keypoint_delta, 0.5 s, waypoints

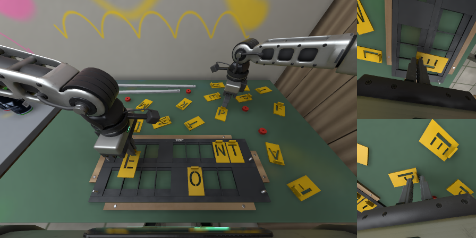R 207 354 395, 0 100 0, 40 0 92, 17. L -140 329 159, -1 100 0, -4 0 -100, 4. Base. Head 0 50. Camera 397, 0 76 65, 100 0 0

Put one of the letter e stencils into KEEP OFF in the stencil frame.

R500500500500500500500500500 L546533465503499504501500495 B500500500
